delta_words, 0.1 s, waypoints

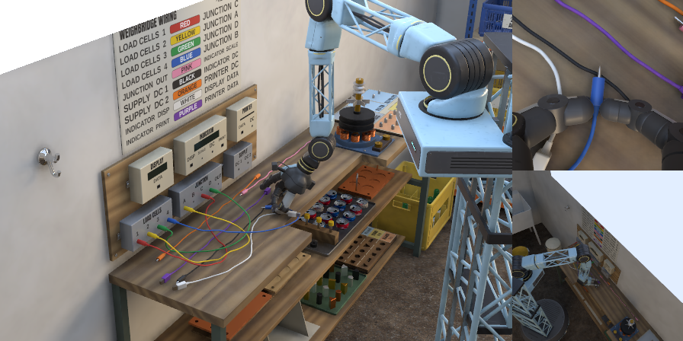R 67 1233 2169, -55 84 5, -7 -10 99, 5, tips 0 -16 158, 30 103 173, 0 12 161, -30 119 162. Base. Camera 2041, 0 45 89, 100 -1 0

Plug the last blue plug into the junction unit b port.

R near 1 tipnear 1 ccw 1 close 5t500513492i500500500m500479486r500493505 B500500499
